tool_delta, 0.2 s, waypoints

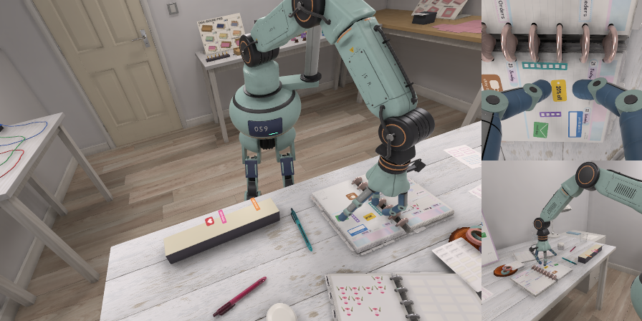R 299 547 422, -1 100 1, -21 1 -98, 87, tips 0 -20 148, 18 10 147, -98 57 127. Base. Camera 1353, -9 62 78, 99 14 0

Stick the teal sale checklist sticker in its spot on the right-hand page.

R499500501500499499494t500509499i500500500m500500500 B500500500
